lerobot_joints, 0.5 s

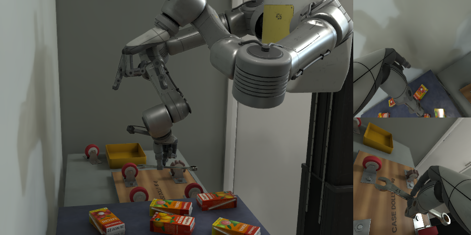R joints 71 24 -101 104 90 -99 -144, 444 -111 922, -3 -8 -100, -47 -88 8, 3, tips 18 38 122, 19 65 123, 7 49 68, -11 46 60. L joints 56 56 -44 140 51 -103 79, 557 177 1252, 0 0 -100, -100 0 0, 73, tips 9 10 133, 16 -110 135, 7 -47 80, -11 -43 72. Torso joints 910. Base. Camera 688 1297 1445, -19 -95 -24, -98 19 2
{"right_j1.pos": 71.1, "right_j2.pos": 24.1, "right_j3.pos": -101.0, "right_j4.pos": 104.1, "right_j5.pos": 89.8, "right_j6.pos": -99.3, "right_j7.pos": -143.6, "right_grip.pos": 3, "right_thumb_x.pos": 17.5, "right_thumb_y.pos": 37.6, "right_thumb_z.pos": 122.5, "right_index_x.pos": 18.5, "right_index_y.pos": 64.7, "right_index_z.pos": 123.4, "right_middle_x.pos": 6.8, "right_middle_y.pos": 48.8, "right_middle_z.pos": 68.0, "right_ring_x.pos": -10.8, "right_ring_y.pos": 46.3, "right_ring_z.pos": 60.1, "left_j1.pos": 55.7, "left_j2.pos": 55.9, "left_j3.pos": -43.7, "left_j4.pos": 139.6, "left_j5.pos": 50.7, "left_j6.pos": -103.5, "left_j7.pos": 79.2, "left_grip.pos": 70, "left_thumb_x.pos": 8.7, "left_thumb_y.pos": 10.1, "left_thumb_z.pos": 133.0, "left_index_x.pos": 16.5, "left_index_y.pos": -110.4, "left_index_z.pos": 134.9, "left_middle_x.pos": 6.6, "left_middle_y.pos": -47.1, "left_middle_z.pos": 80.3, "left_ring_x.pos": -11.0, "left_ring_y.pos": -43.2, "left_ring_z.pos": 71.8, "t1.pos": 910.0, "forward.pos": 0.0, "left.pos": 0.0, "turn_left.pos": 0.0}

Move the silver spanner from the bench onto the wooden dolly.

{"right_j1.pos": 67.4, "right_j2.pos": 17.9, "right_j3.pos": -109.1, "right_j4.pos": 100.6, "right_j5.pos": 77.9, "right_j6.pos": -97.2, "right_j7.pos": -151.9, "right_grip.pos": 0, "right_thumb_x.pos": 15.6, "right_thumb_y.pos": 43.1, "right_thumb_z.pos": 120.4, "right_index_x.pos": 19.4, "right_index_y.pos": 57.9, "right_index_z.pos": 119.8, "right_middle_x.pos": 6.8, "right_middle_y.pos": 48.5, "right_middle_z.pos": 68.5, "right_ring_x.pos": -10.8, "right_ring_y.pos": 46.3, "right_ring_z.pos": 60.5, "left_j1.pos": 55.7, "left_j2.pos": 55.9, "left_j3.pos": -43.7, "left_j4.pos": 139.6, "left_j5.pos": 50.6, "left_j6.pos": -103.5, "left_j7.pos": 79.2, "left_grip.pos": 70, "left_thumb_x.pos": 8.8, "left_thumb_y.pos": 9.9, "left_thumb_z.pos": 133.1, "left_index_x.pos": 17.2, "left_index_y.pos": -112.4, "left_index_z.pos": 134.8, "left_middle_x.pos": 6.8, "left_middle_y.pos": -47.2, "left_middle_z.pos": 81.0, "left_ring_x.pos": -11.0, "left_ring_y.pos": -43.2, "left_ring_z.pos": 71.7, "t1.pos": 910.1, "forward.pos": 0.0, "left.pos": 0.0, "turn_left.pos": 0.0}
